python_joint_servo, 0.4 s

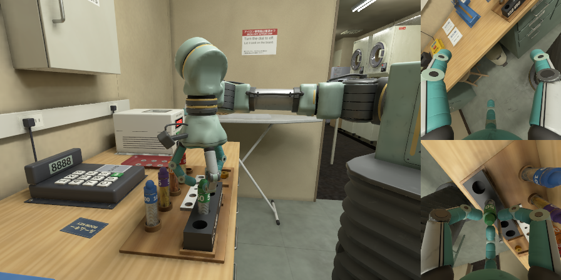R joints 88 50 -73 108 -135 132 -73, 466 -263 108, 0 0 -100, -12 -99 0, 29, tips 0 -24 132, 19 11 132, -19 11 132. L joints 75 58 -25 140 -114 108 -95, 379 179 265, 48 -55 -68, -78 -62 -4, 142, tips 0 82 147, 71 -41 147, -71 -41 147. Torso joints 267. Base. Camera 646 121 308, -44 -86 -23, -89 46 0
right.servo_j([1.540, 0.869, -1.277, 1.892, -2.353, 2.312, -1.269])
right.gripper.move(0.029)
right.move_thumb(0.000, -0.024, 0.132)
right.move_index(0.019, 0.011, 0.132)
right.move_middle(-0.019, 0.011, 0.132)
left.servo_j([1.305, 1.014, -0.438, 2.451, -1.992, 1.883, -1.667])
left.gripper.move(0.142)
left.move_thumb(0.000, 0.082, 0.147)
left.move_index(0.071, -0.041, 0.147)
left.move_middle(-0.071, -0.041, 0.147)
torso.move(0.267)
base.move(0.000, 0.000, 0.000)

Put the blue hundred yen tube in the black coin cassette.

right.servo_j([1.726, 0.818, -1.411, 1.565, -2.322, 2.328, -1.593])
right.gripper.move(0.035)
right.move_thumb(0.000, -0.025, 0.132)
right.move_index(0.022, 0.013, 0.132)
right.move_middle(-0.022, 0.013, 0.132)
left.servo_j([1.305, 1.013, -0.439, 2.450, -1.993, 1.883, -1.667])
